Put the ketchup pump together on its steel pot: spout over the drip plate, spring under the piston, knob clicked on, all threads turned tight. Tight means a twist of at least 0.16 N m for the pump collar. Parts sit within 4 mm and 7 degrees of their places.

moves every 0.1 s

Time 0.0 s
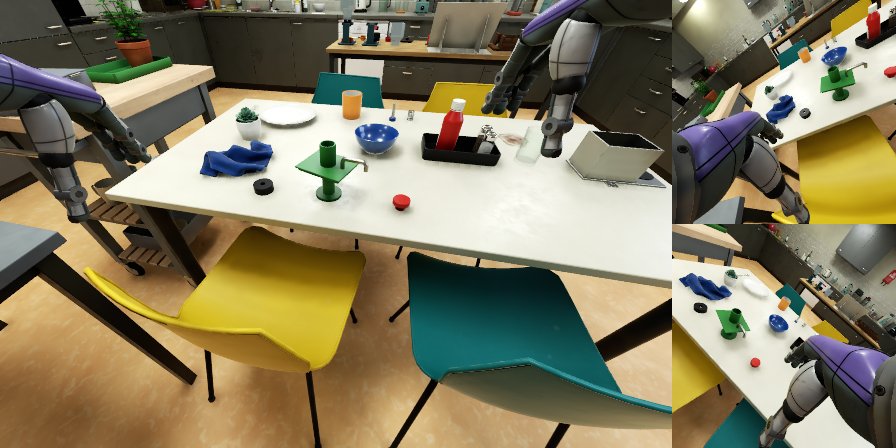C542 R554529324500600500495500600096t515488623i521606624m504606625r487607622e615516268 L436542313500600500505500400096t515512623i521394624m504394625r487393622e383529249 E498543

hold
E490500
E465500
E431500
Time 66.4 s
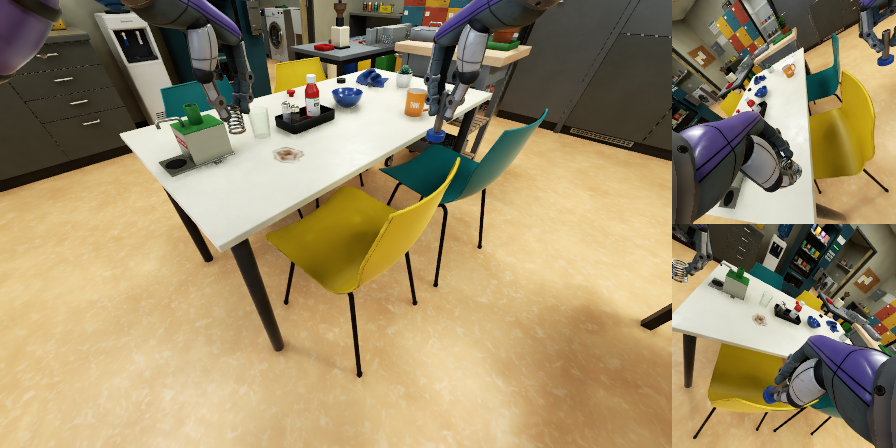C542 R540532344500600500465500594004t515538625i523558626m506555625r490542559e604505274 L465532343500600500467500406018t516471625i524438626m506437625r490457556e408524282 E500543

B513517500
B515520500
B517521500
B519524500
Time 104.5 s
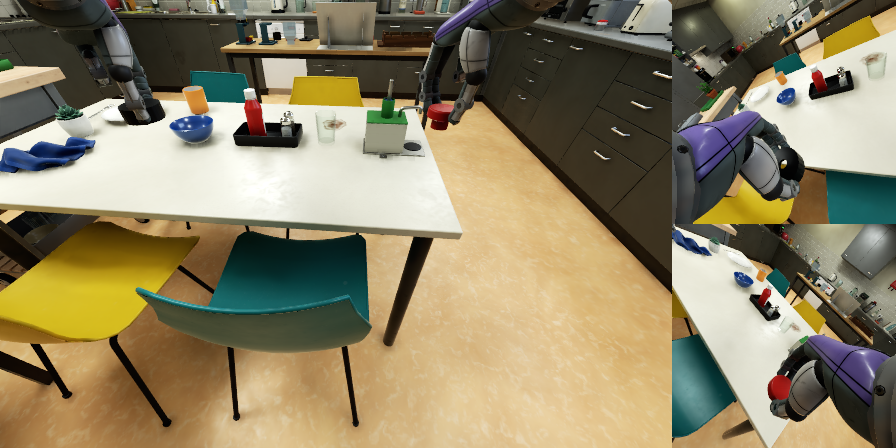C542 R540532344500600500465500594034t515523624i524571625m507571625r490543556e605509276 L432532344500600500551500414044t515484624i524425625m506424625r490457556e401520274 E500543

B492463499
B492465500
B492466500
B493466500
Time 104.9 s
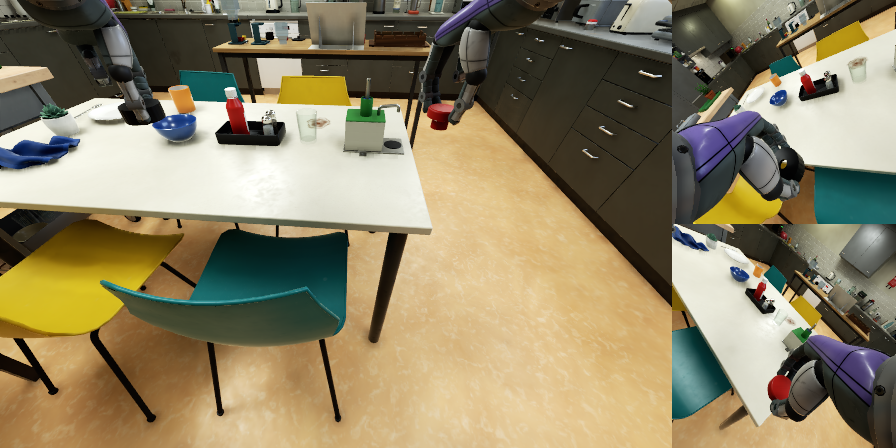C542 R540532344500600500465500594034t515523624i524571625m507571625r490543556e603509276 L432532344500600500551500414044t515484624i524425625m506424625r490457556e399520274 E500543

B493467500
B494469500
B494471499
B494473499
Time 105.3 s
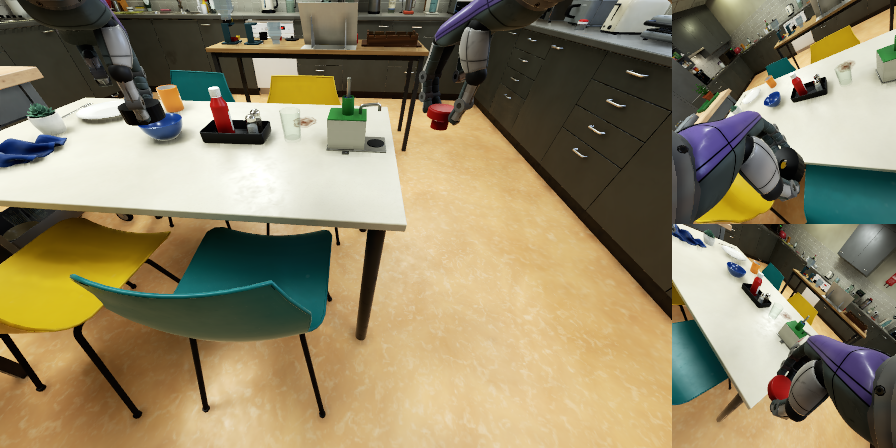C542 R540532344500600500465500594034t515523624i524571625m507571625r490543556e603509276 L432532344500600500551500414044t515484624i524425625m506424625r490457556e399520274 E500543

B494473500
B494474500
B495477500
B496480500
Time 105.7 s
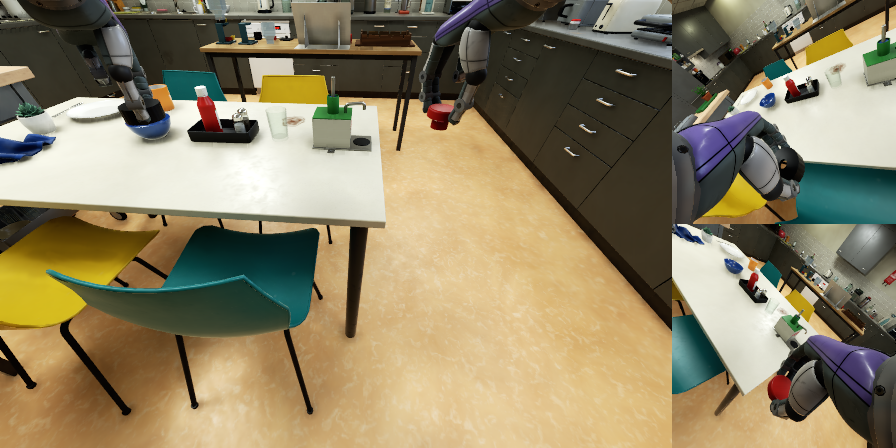C542 R540532344500600500465500594034t515523624i524571625m507571625r490543556e604509276 L432532344500600500551500414044t515484624i524425625m506424625r490457556e400520274 E500543

Rt502517497i499491498m500490497 B496481500
B496482500
B497484500
B497486500
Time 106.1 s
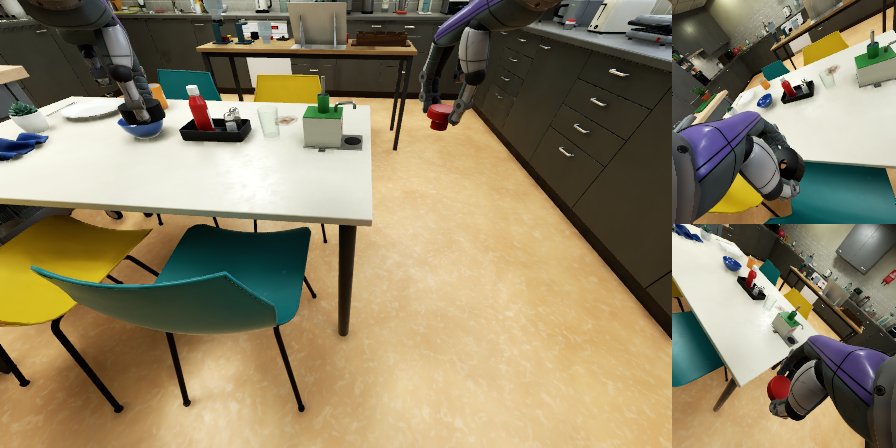C542 R540532344500600500465500594034t515522625i524571625m507571625r490543556e604509276 L432532344500600500551500414044t515484624i524425625m506424625r490457556e400520274 E500543

B497488500
B498490500
B499493500
B499495500
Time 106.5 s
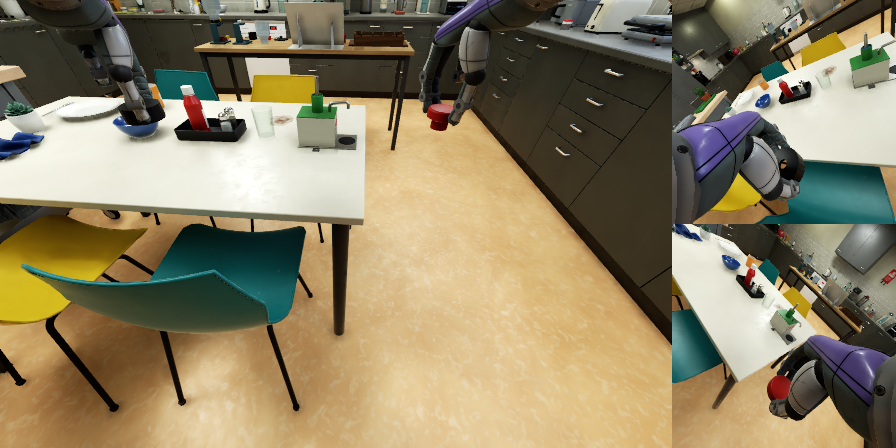C542 R540532344500600500465500594034t515522625i524571625m507571625r490543556e603509276 L432532344500600500551500414044t515484624i524425625m506424625r490457556e399520274 E500543

B499497500
hold
B504497500
B510494500
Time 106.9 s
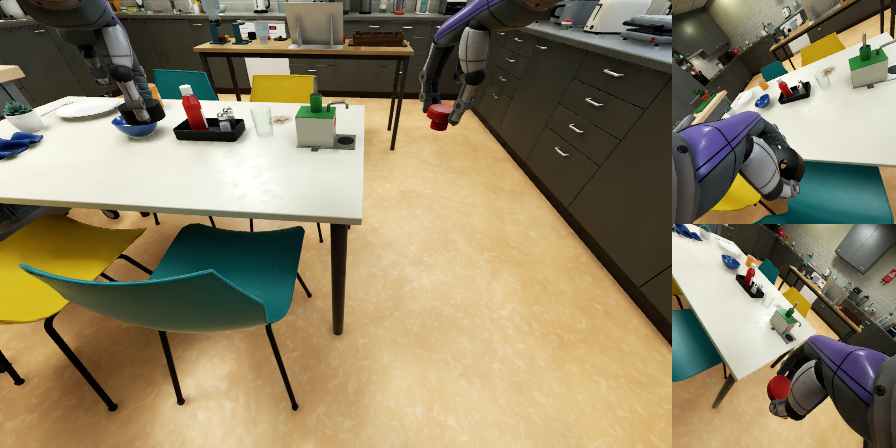C542 R540532344500600500465500594034t515522625i524571625m507571625r490543556e603509277 L432532344500600500551500414044t515484624i524425625m506424625r490457556e399520275 E500543

B518490500
B525485500
B532481500
B538478500
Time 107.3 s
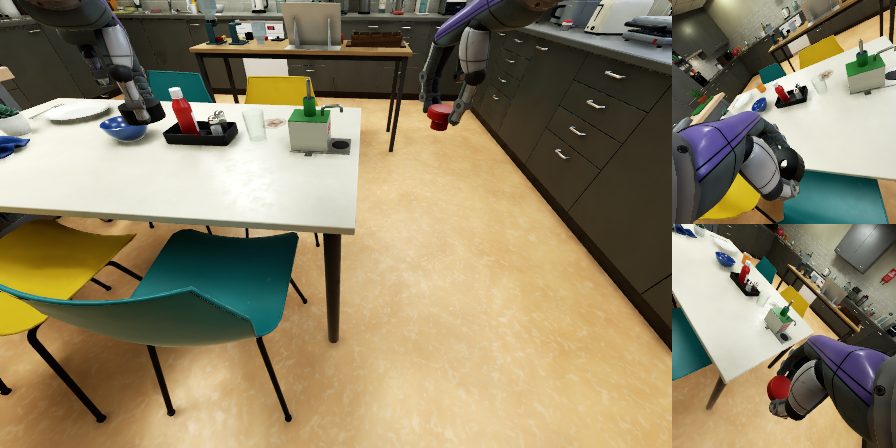C542 R540532344500600500465500594034t515522625i524571625m507571625r490543556e604509278 L432532344500600500551500414044t515484624i524425625m506424625r490457556e400520276 E500543

B544474500
B548472501
B553469501
B556468501
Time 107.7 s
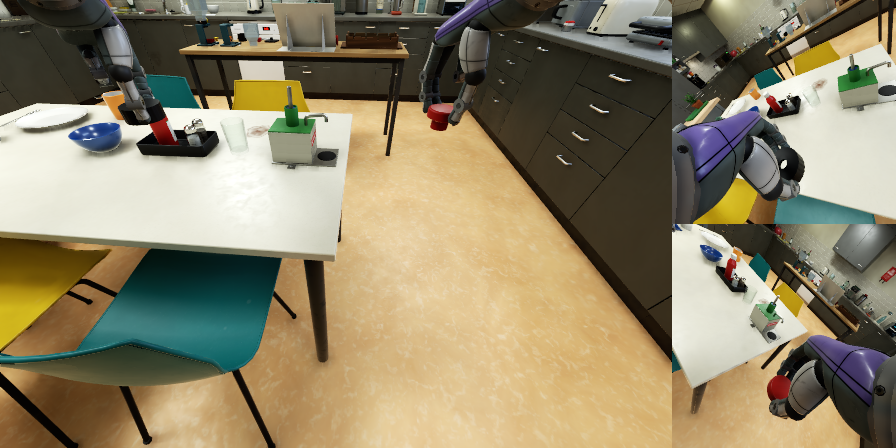C542 R540532344500600500465500594034t515522625i524571625m507571625r490543556e603509276 L432532344500600500551500414044t515484624i524425625m506424625r490457556e399520274 E500543

B559466500
B560465500
B560465501
B560465501
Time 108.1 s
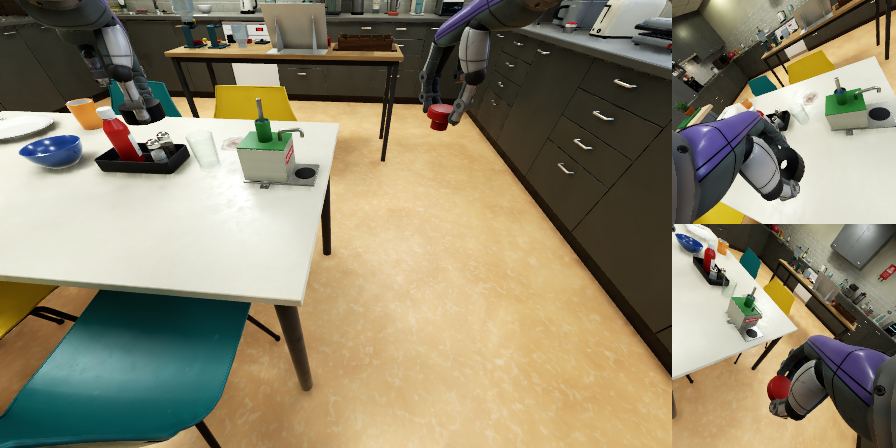C542 R540532344500600500465500594034t515522625i524571625m507571625r490543556e603509276 L432532344500600500551500414044t515484624i524425625m506424625r490457556e399520274 E500543

B559466501
B559466500
B556467500
B551470500
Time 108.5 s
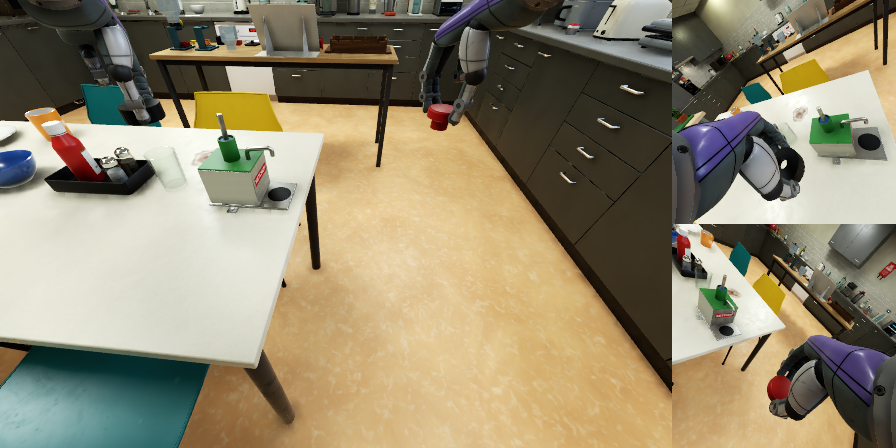C542 R540532344500600500465500594034t515522625i524571625m507571625r490543556e603509275 L432532344500600500551500414044t515484624i524425625m506424625r490457556e399520274 E500543

B547473501
B542476501
B536479501
B530483500
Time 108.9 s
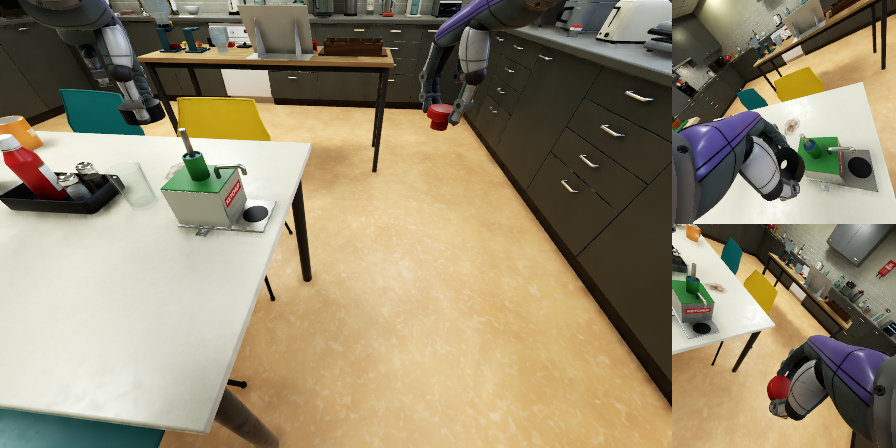C542 R540532344500600500465500594034t515522625i524571625m507571625r490543556e603509276 L432532344500600500551500414044t515484624i524425625m506424625r490457556e399520274 E500543

B522487500
B515491500
B509495500
B504497503
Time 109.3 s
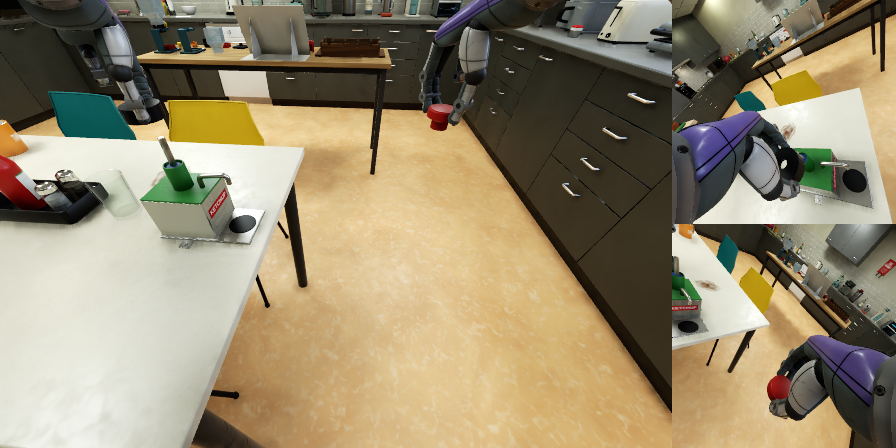C542 R540532344500600500465500594034t515522625i524571625m507571625r490543556e603509276 L432532344500600500551500414044t515484624i524425625m506424625r490457556e399520274 E500543

B505495512
B512490525
B519484537
B526478549
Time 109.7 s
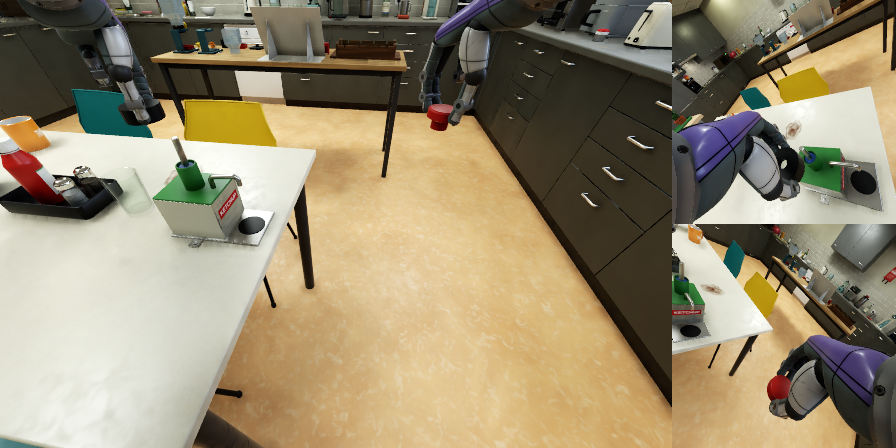C542 R540532344500600500465500594034t515522625i524571625m507571625r490543556e603509276 L432532344500600500551500414044t515484624i524425625m506424625r490457556e399520274 E500543

R501501501 B531474559
B534471567
B537470572
B540468576
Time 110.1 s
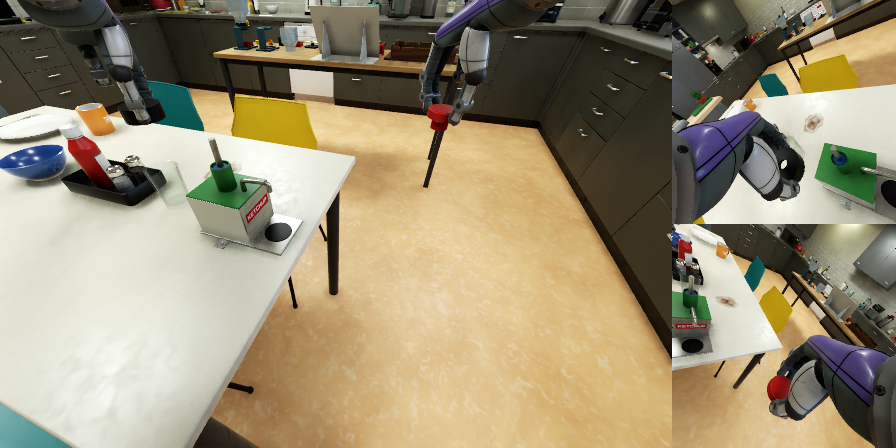C542 R540532344500600500465500594034t515522625i524571625m507571625r490543556e603509276 L432532344500600500551500414044t515484624i524425625m506424625r490457556e399520275 E500543

B540468576
B538469574
B536471571
B533473566
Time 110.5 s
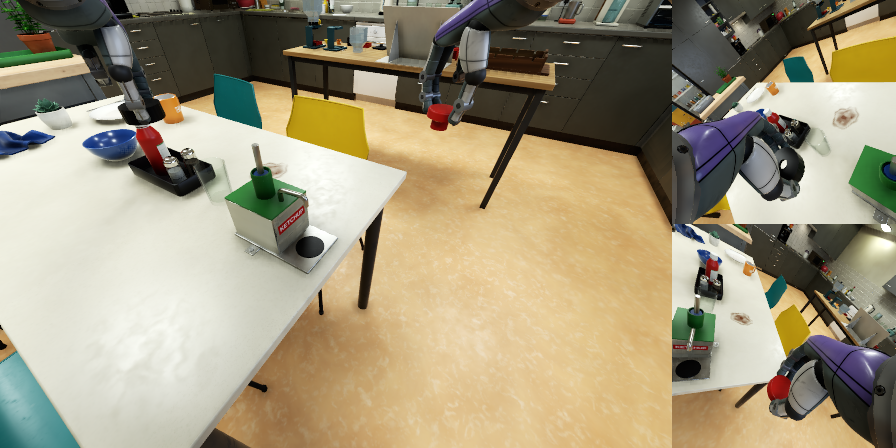C542 R540532344500600500465500594034t515522625i524571625m507571625r490543556e602509280 L432532344500600500551500414044t515484624i524425625m506424625r490457556e398520273 E500543

B530476558
B524480546
B518485535
B510491522
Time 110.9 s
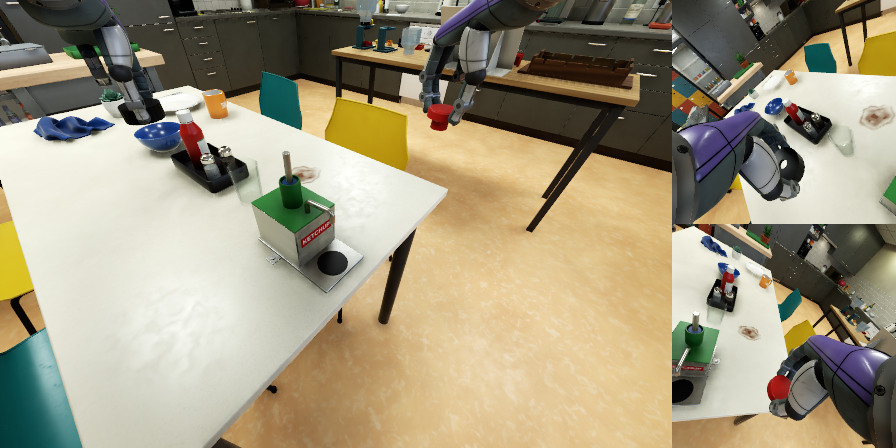C542 R540532344500600500465500594034t515522625i524571625m507571625r490543556e603509276 L432532344500600500551500414044t515484624i524425625m506424625r490457556e399520274 E500543

B504496510
hold
Lt502482498i498508499m501510497
hold
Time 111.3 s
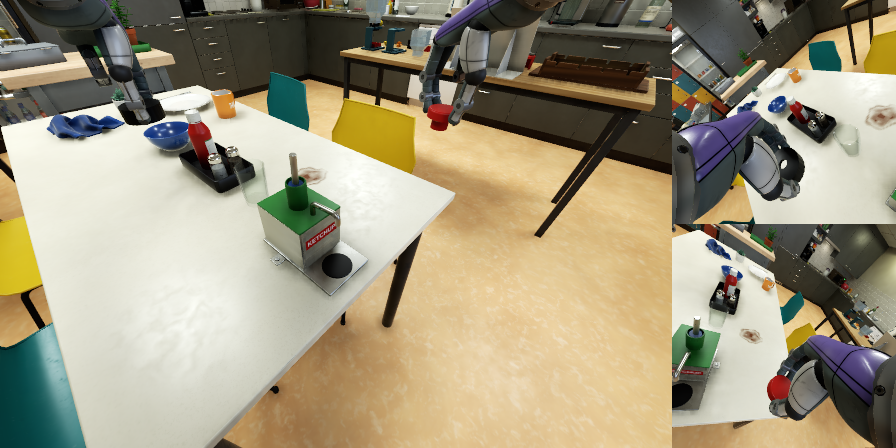C542 R540532344500600500465500594034t515522625i524571625m507571625r490543556e603509276 L432532344500600500551500414044t515484624i523425625m506424625r490457556e399520274 E500543

hold
hold
hold
Re500500500 L501492500e502492500
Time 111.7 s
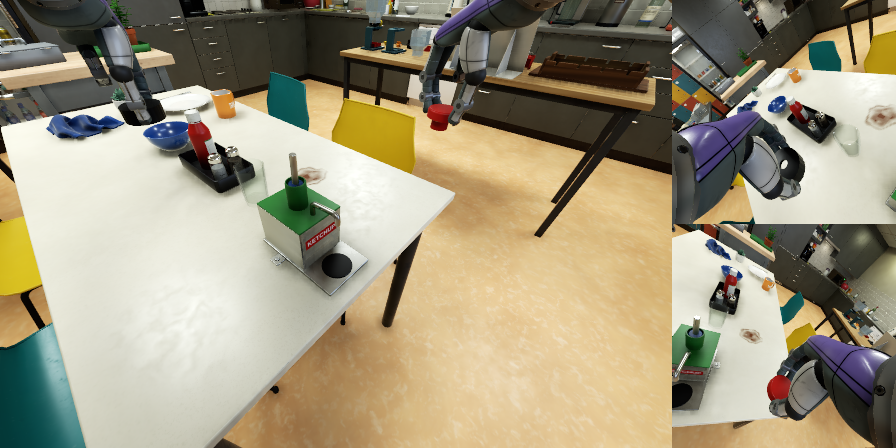C542 R540532344500600500465500594034t515522625i524571625m507571625r490543556e603509276 L432532344500600500551500414044t516484625i523425625m507425625r490457556e399520274 E500543

L505485500500499500500e504484500
L521488499500495500500e512476505
L538498499500491500500e521473511
L548506499500488500500e529474516
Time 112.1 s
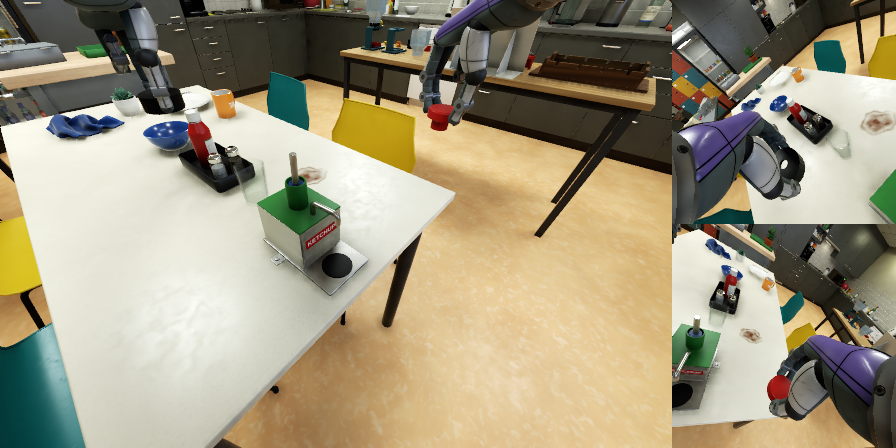C542 R540532344500600500465500594034t515522625i524571625m507571625r490543556e603509276 L444529344500600500559500419044t516484625i523425625m507425625r490457556e404511277 E500543

L551510499500487500500e534478518
L552512498500487500500e539480519
L553512498500486500500e544481518
L554512498500486500500e548480515
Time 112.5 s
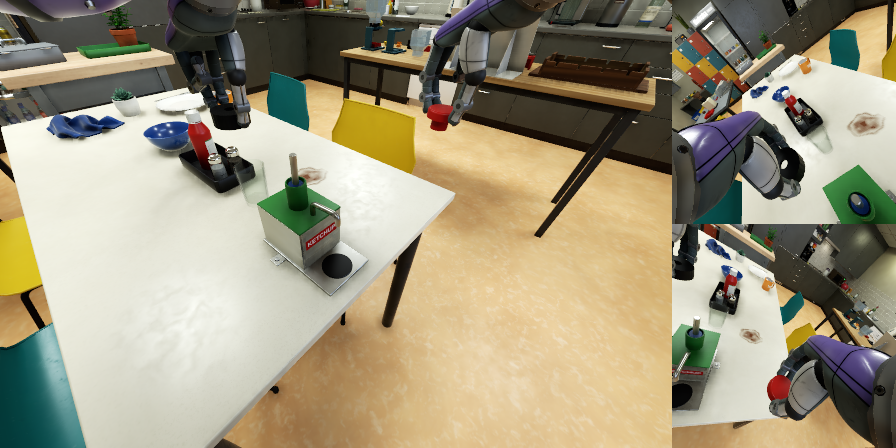C542 R540532344500600500465500594034t515522625i524571625m507571625r490543556e603509276 L466534343500600500574500433044t516484625i523425625m507425625r490457556e421502285 E500543

L551513499500487500500e550486514
L545518499500487500500e546493512
Rt502518495m499491497 L534523499500488499500e537498509
L519523500500491499500e523502506
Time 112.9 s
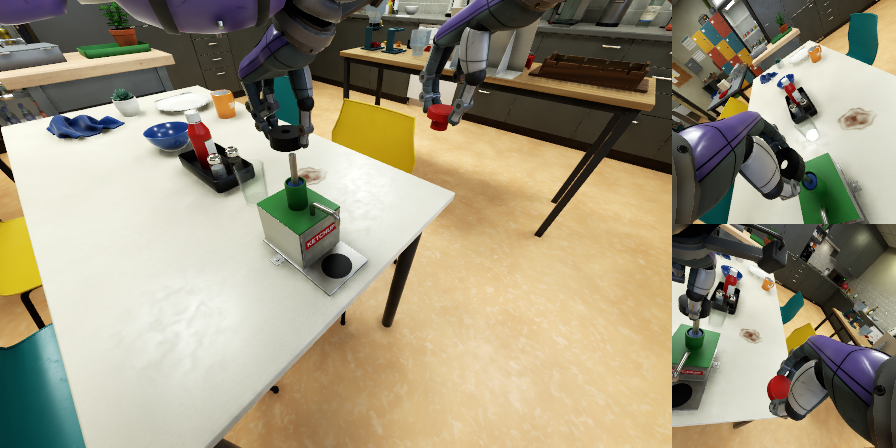C542 R540532344500600500465500594034t516522625i524571625m506571625r490543556e603509276 L484542343500600500585500447044t516484625i523425625m507425625r490457556e440498290 E500543

L506518500500494500500
L500511500t500482497i500507499
L499503500
hold
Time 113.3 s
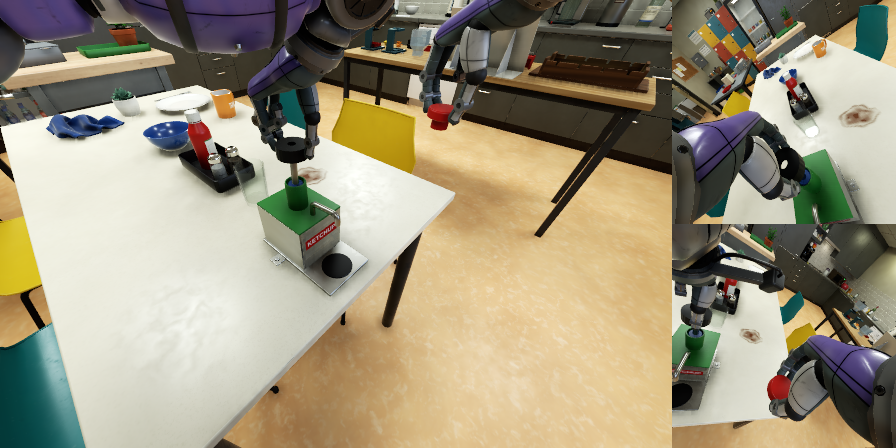C542 R540532344500600500465500594034t516522624i524571625m506571625r490543556e603509276 L484546343500600500587500451044t515484625i524425625m507425625r490457556e442499291 E500543

hold
L500501500
L500503500
L500505500
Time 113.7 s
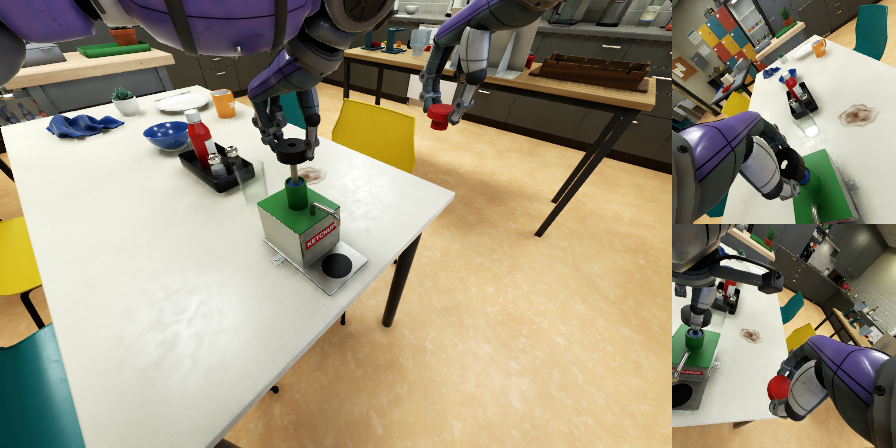C542 R540532344500600500465500594034t516522624i524571625m506571625r490543556e603509276 L484547343500600500587500451044t515484625i524425625m507425625r490457556e442500291 E500543

L500506500
L500506500
L500505500
L500505500500499500500
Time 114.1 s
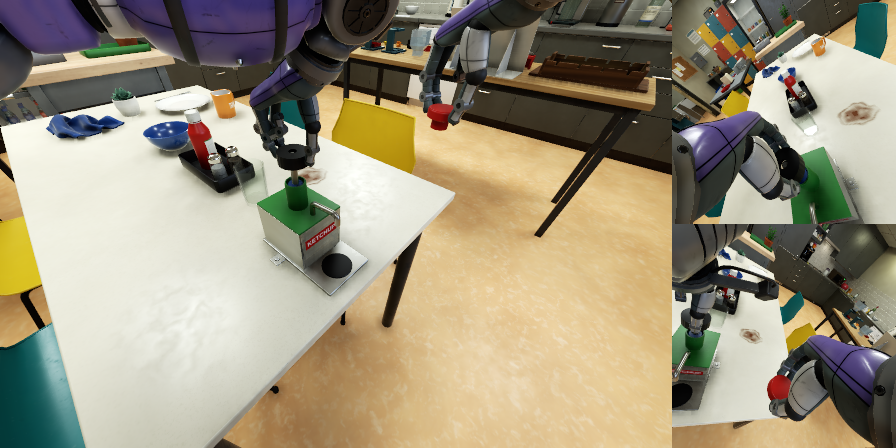C542 R540532344500600500465500594034t516522624i524571625m506571625r490543556e603509276 L484549343500600500587500451044t515484625i524425625m507425625r490457556e442501292 E500543

Rt500518496 L499504500500497500500e503498500
L500505500500494500500e505496499
L500505500500493500500e506496499
L500505500500492500500t502482497m499509498e507498500
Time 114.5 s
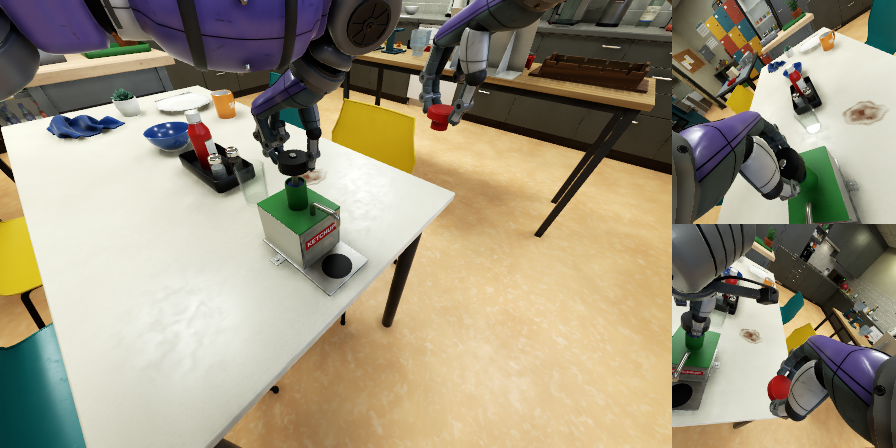C542 R540532344500600500465500594034t515522624i524571625m506571625r490543556e603509276 L484552343500600500591500458044t515484625i524425625m507424625r490457556e444500292 E500543

L500505500500491500500
L500505500500492500500
L499506500500492500500
L500505500500492500500
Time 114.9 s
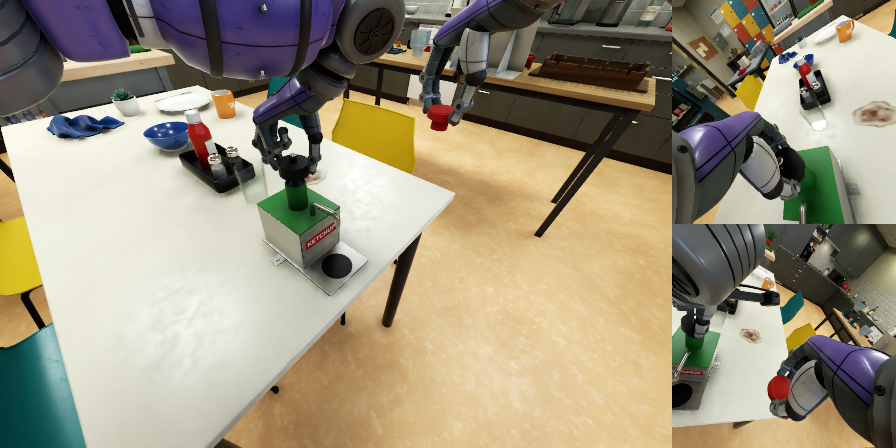C542 R540532344500600500465500594034t515522624i524571625m506571625r490543556e603509276 L484554343500600500595500470044t515484625i524425625m507424625r490457556e447501293 E500543

L500505500500492500500
L500506500500492500500
L500506500500492500500e508501501
L500505500500492500500e509498500
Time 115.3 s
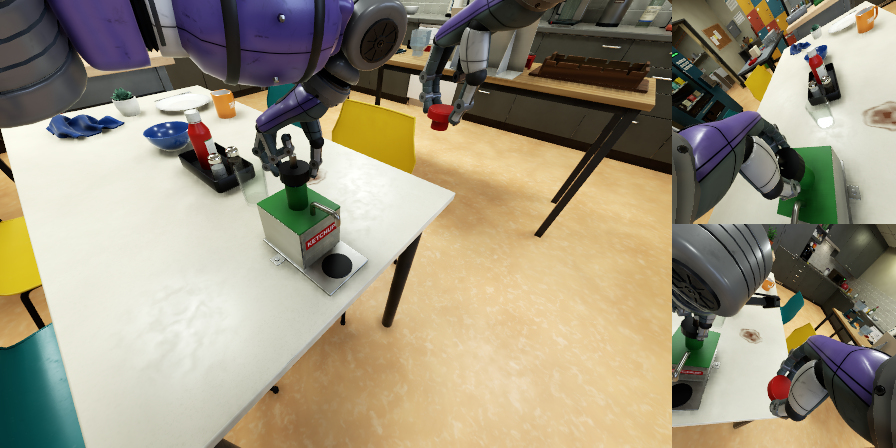C542 R540532344500600500465500594034t515522624i524571625m506571625r490543556e603509276 L484556343500600500598500481044t515484625i524425625m507424625r490457556e449503293 E500543

L500504500500492500500e508498500
L499505500500493500500e506499500
L499505500500494500500
L500505500
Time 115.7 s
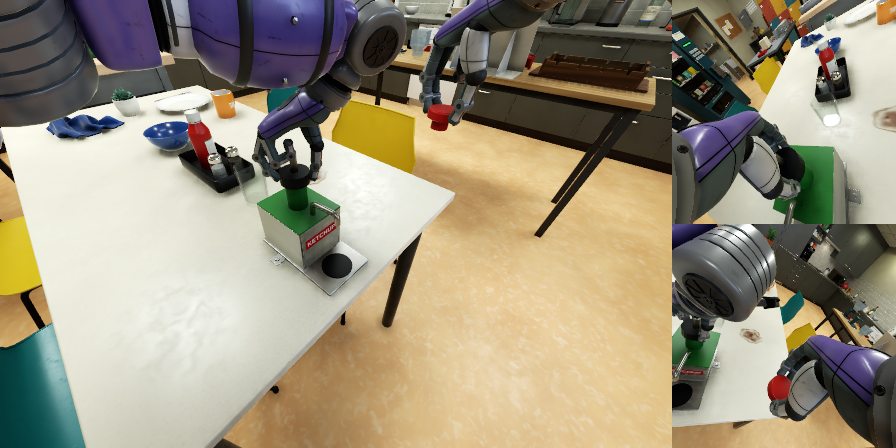C542 R540532344500600500465500594034t515522624i524571625m506571625r490543556e603509276 L484558343500600500600500491044t515484625i524425625m507424625r490457556e452502294 E500543

L500505501
L500505500
L500505500
L500504500
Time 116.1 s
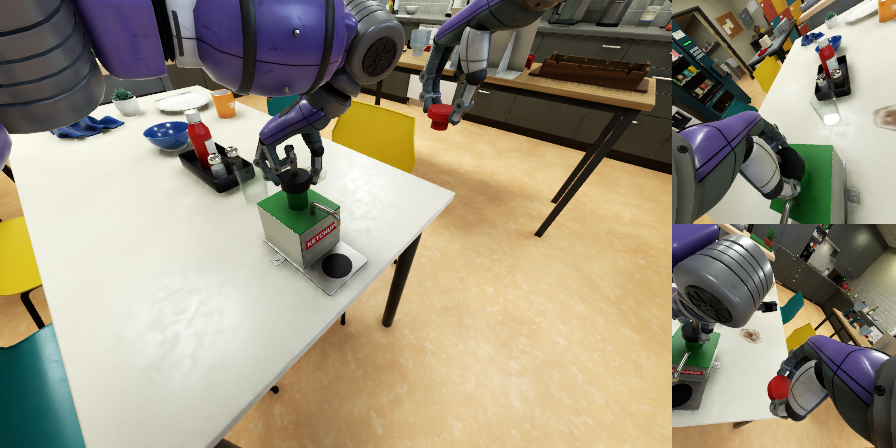C542 R540532344500600500465500594034t515522624i524571625m506571625r490543556e603509276 L484560343500600500600500492044t516484625i524425625m507424625r490457556e452504294 E500543

L500502500
hold
hold
L500502500500523500500t501479496i499509499m500512497
L500502500500546500500t501478495i499510498
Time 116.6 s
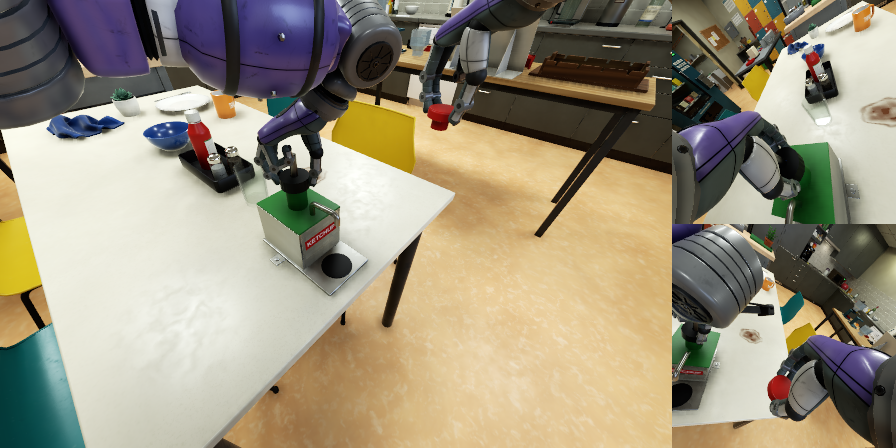C542 R540532344500600500465500594034t515522624i524571625m506571625r490543556e603509276 L484560343500600500595500470044t516484625i524425626m507424625r490457556e449503294 E500543

L500502500500555500500e456489489
L500502500500557500500
L500502500500556500500e450499485
L500502500500557500500
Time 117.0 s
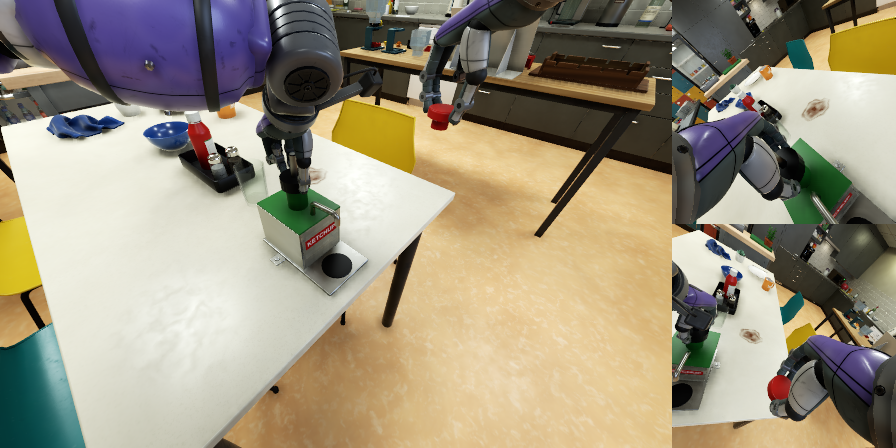C542 R540532344500600500465500594034t515522624i524571625m506571625r490543556e603509276 L484561343500600500542500409044t516484624i524425625m507425625r490457556e430500288 E500543

L500502500500557500500e452511483
L499502500500556500500
L499502500500553500500
L499502500500548500500
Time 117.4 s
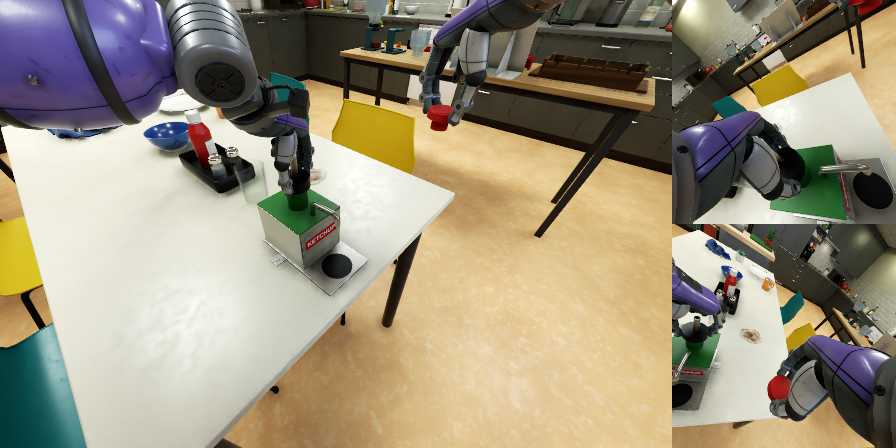C542 R540532344500600500465500594034t515522624i524571625m506571625r490543556e603509276 L484561343499600500465500406044t516484624i524425625m507425625r490457556e412507282 E500543

L499502500500546499500e483518494
L499502500500547499500
Re500500500 L499501501500546500500e499533508
L499502501500550500500e510539516
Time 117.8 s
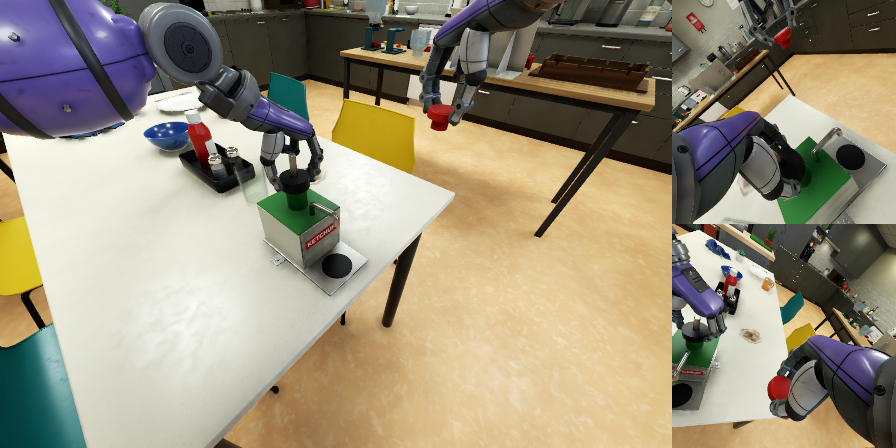C542 R540532344500600500465500594034t515522624i524571625m506571625r490543556e603509276 L484561343499600500414500449044t516484624i524425625m507425625r490457556e408516282 E500543

L499502501499553500500t499478496
L499502500499555500500
L500502500500552500500t499483497i499507499m499509497
L500502500500536499500t500494499i500502499m500503499
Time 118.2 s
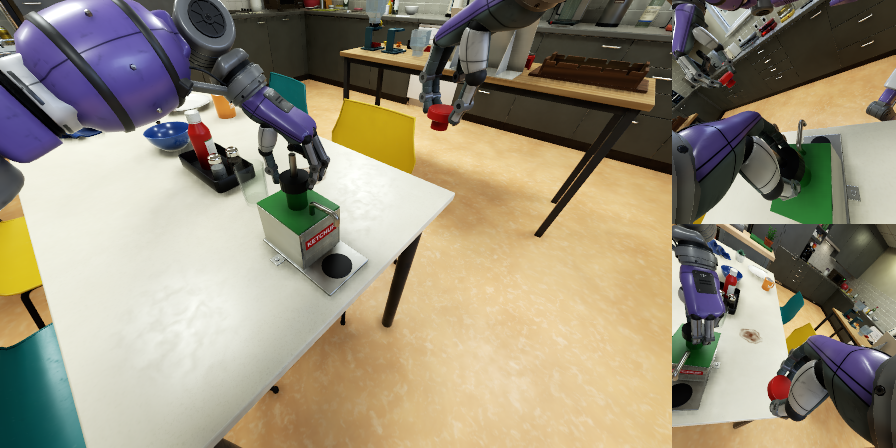C542 R540532344500600500465500594034t515522624i524571625m506571625r490543556e603509276 L484561343500600500402500522044t516484624i524425625m507425625r490457556e420526291 E500543

L500502501500511500500t501500500i500499500m500499500
L500501501500481501500t500501500i500499500
L500501500500457501500t500502500i500498500m500498500e464495482
L499500500500449500500t500502500i500498500m500498500
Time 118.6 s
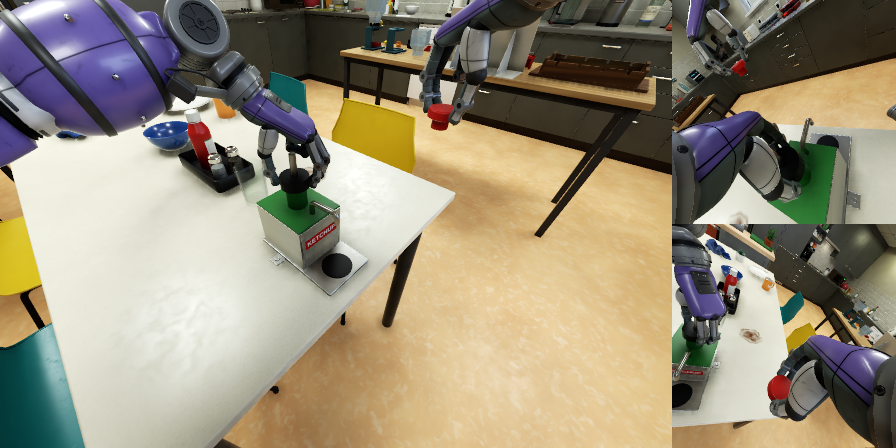C542 R540532344500600500465500594034t515522624i524571625m506571625r490543556e603508276 L484561343499600500401499486049t516486624i524422625m507422625r490457556e416525288 E500543

L499500500500448499500t500505500i500494500m500495500r500501501e470483479
L500499500500450499500t499504500i500494500m500494500r500501505
L501499499501453499500t499502500i500496500m500496500r500501505
L501500499501453499500r500501505
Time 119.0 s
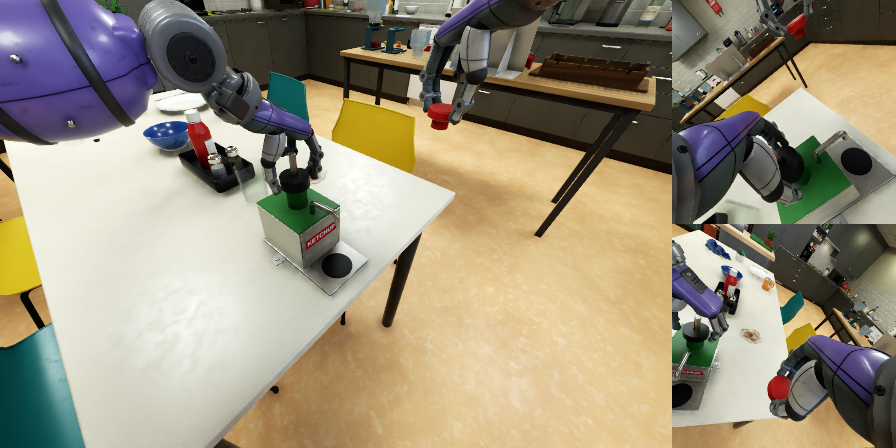C542 R540532344500600500465500594034t515522624i524571625m506571625r490543556e603509276 L484561343499600500435499424059t516490624i524417625m507416625r490458561e408517281 E500543

L501500500500452499500r500501505e508491504
L500500500500451499500r500501504
L501499501500449500500r500501503
L501499501500444500500e538483518
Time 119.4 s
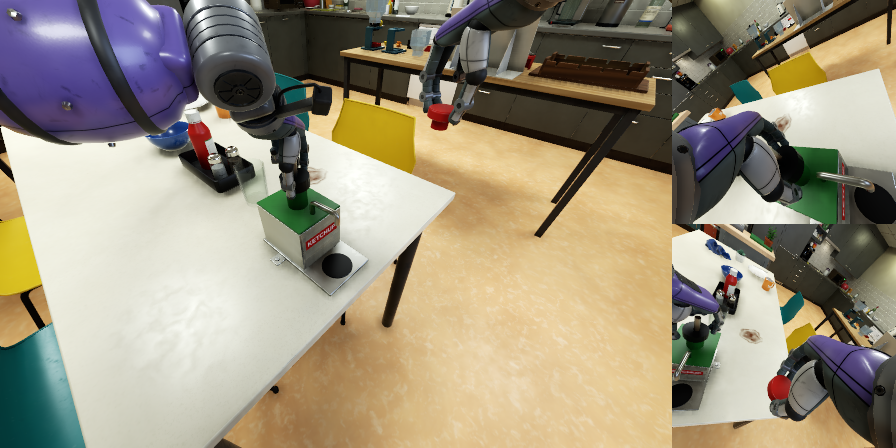C542 R540532344500600500465500594034t515522624i524571625m506571625r490543556e603509276 L484561343500600499504499400058t516490624i524417625m507416625r490459565e414513285 E500543

L501500500500443500500
L500500500500444501500e549486517
L500501500499444501500
L500500500499445501500t499498500i500502500m499502500e552488510
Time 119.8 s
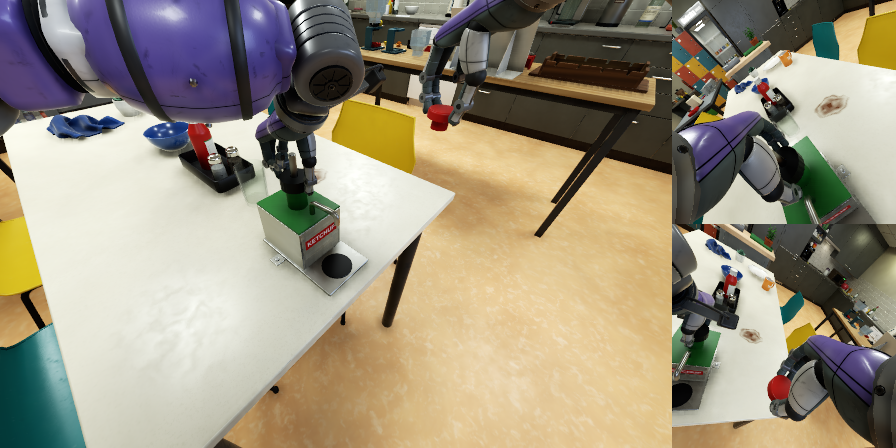C542 R540532344500600500465500594034t515522624i524571625m506571625r490543556e603509276 L484562343501600500576499435058t515490624i524417625m507416625r490460566e433508292 E500543

L500501499499444500500t500493500i499503500m499503500e554485506
L501499499500448501500t500497500e548491503
L501499499500467501500t500495500i500505500m500505500
L500500500500486500500t500496500i500505500
